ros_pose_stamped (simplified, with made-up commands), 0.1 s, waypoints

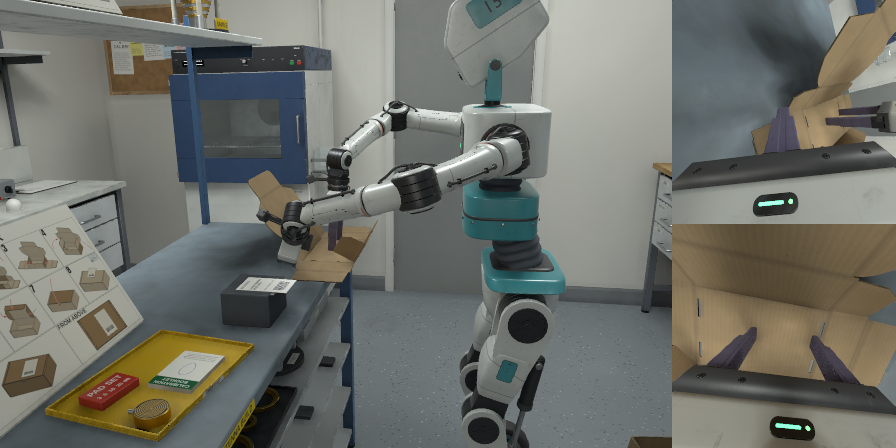R 519 -53 896, 7 0 -100, 2 -100 0, 100. L 589 204 921, 28 -71 -65, -13 -70 71, 0. Base. Camera 190 1562 1400, 19 -95 -26, -98 -19 -3
right_pose: {position: {x: 0.5186, y: -0.0532, z: 0.8956}, orientation: {x: -0.999, y: -0.011, z: -0.037, w: 0.001}}
right_gripper: {position: 0.0998}
left_pose: {position: {x: 0.5894, y: 0.2043, z: 0.9208}, orientation: {x: 0.907, y: -0.005, z: 0.158, w: 0.390}}
left_gripper: {position: 0.0000}
base: {forward: 0.0000, left: 0.0000, turn_left: 0.000}

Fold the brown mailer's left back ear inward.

right_pose: {position: {x: 0.5164, y: -0.0547, z: 0.8866}, orientation: {x: -0.999, y: -0.025, z: -0.034, w: 0.000}}
right_gripper: {position: 0.1000}
left_pose: {position: {x: 0.6192, y: 0.1891, z: 0.9093}, orientation: {x: 0.913, y: -0.006, z: 0.155, w: 0.378}}
base: {forward: 0.0003, left: 0.0000, turn_left: 0.000}
